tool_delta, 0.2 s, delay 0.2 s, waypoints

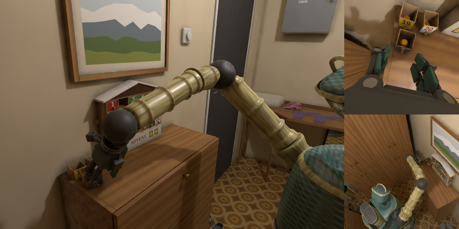R -213 400 571, -38 86 33, 65 -1 76, 62. Camera 468, 1 32 95, 100 -3 0

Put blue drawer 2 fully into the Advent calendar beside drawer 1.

R504501543500500500500
